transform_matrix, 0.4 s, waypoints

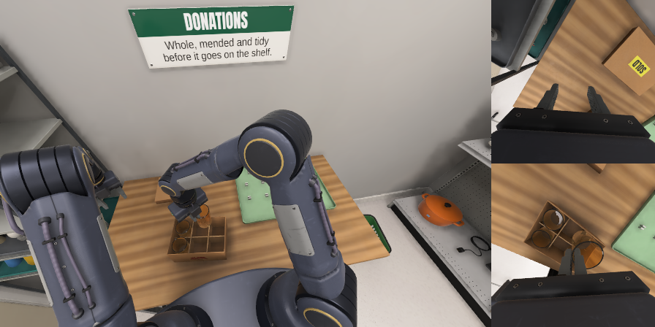R 383 75 196, 1 -2 -100, 50 -87 3, 5. L 535 371 192, 0 0 -100, 46 -89 0, 57. Base. Head -15 47. Camera 50 -19 799, 65 -18 -74, -26 -96 0
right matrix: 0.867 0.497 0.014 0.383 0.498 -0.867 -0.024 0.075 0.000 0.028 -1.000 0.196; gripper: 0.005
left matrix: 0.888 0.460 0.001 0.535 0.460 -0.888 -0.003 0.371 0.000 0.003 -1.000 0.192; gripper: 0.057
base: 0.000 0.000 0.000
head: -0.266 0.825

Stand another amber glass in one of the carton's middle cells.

right matrix: 0.844 0.536 0.012 0.380 0.536 -0.844 -0.027 0.101 -0.004 0.029 -1.000 0.194; gripper: 0.000
left matrix: 0.892 0.452 0.002 0.535 0.452 -0.892 -0.003 0.370 0.001 0.003 -1.000 0.192
